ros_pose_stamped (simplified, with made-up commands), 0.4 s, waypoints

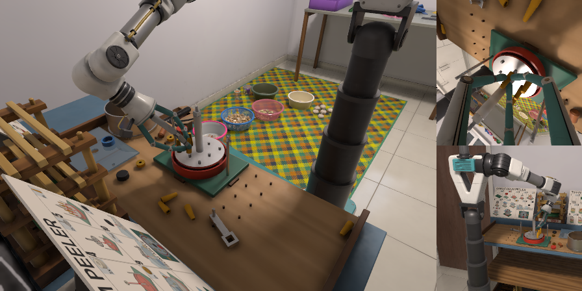R 467 -298 109, -49 38 -78, -21 -93 -31, 10, tips 0 -13 198, 9 5 198, -11 6 199. Base. Camera 866 172 567, -60 -53 -60, -65 76 -2
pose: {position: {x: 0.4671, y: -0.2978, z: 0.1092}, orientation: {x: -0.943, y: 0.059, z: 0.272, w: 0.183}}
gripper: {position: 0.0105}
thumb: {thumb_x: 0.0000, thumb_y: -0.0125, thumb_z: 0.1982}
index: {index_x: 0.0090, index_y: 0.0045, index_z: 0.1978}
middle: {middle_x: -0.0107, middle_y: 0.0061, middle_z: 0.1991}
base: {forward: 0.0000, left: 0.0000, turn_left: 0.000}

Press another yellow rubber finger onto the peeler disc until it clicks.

pose: {position: {x: 0.4684, y: -0.2967, z: 0.1084}, orientation: {x: -0.942, y: 0.063, z: 0.272, w: 0.185}}
gripper: {position: 0.0004}
thumb: {thumb_x: 0.0000, thumb_y: -0.0095, thumb_z: 0.1972}
index: {index_x: 0.0070, index_y: 0.0044, index_z: 0.1968}
middle: {middle_x: -0.0057, middle_y: 0.0010, middle_z: 0.1970}
base: {forward: 0.0000, left: -0.0001, turn_left: 0.000}
